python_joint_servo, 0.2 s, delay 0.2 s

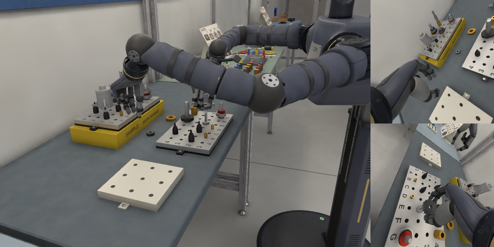R joints 89 33 -92 109 73 -54 27, 500 5 106, -1 0 -100, 58 82 -1, 43, tips 15 17 124, 24 75 125, 6 75 125, -10 43 56, -22 42 51. L joints 80 39 -52 56 85 -80 -33, 690 301 191, 0 0 -100, -70 71 0, 31, tips 15 -23 124, 24 -69 125, 6 -70 125, -10 -40 66, -22 -39 59. Torso joints 677. Base. Camera 425 1098 504, 13 -91 -40, -99 -12 -4
right.servo_j([1.553, 0.568, -1.599, 1.897, 1.276, -0.949, 0.466])
right.gripper.move(0.043)
right.move_thumb(0.015, 0.017, 0.124)
right.move_index(0.024, 0.075, 0.125)
right.move_middle(0.006, 0.075, 0.125)
right.move_ring(-0.010, 0.043, 0.056)
right.move_little(-0.022, 0.042, 0.051)
left.servo_j([1.400, 0.675, -0.915, 0.981, 1.490, -1.394, -0.582])
left.gripper.move(0.031)
left.move_thumb(0.015, -0.023, 0.124)
left.move_index(0.024, -0.069, 0.125)
left.move_middle(0.006, -0.070, 0.125)
left.move_ring(-0.010, -0.040, 0.066)
left.move_little(-0.022, -0.039, 0.059)
torso.move(0.677)
base.move(0.000, 0.000, 0.000)

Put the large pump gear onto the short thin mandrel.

right.servo_j([1.531, 0.550, -1.608, 1.884, 1.238, -0.934, 0.485])
right.gripper.move(0.028)
right.move_thumb(0.016, 0.026, 0.123)
right.move_index(0.023, 0.072, 0.125)
right.move_middle(0.006, 0.072, 0.124)
right.move_ring(-0.011, 0.043, 0.055)
right.move_little(-0.022, 0.042, 0.050)
left.servo_j([1.400, 0.676, -0.914, 0.979, 1.492, -1.394, -0.584])
left.move_ring(-0.010, -0.040, 0.065)
left.move_little(-0.022, -0.039, 0.060)
base.move(0.000, 0.000, -0.001)
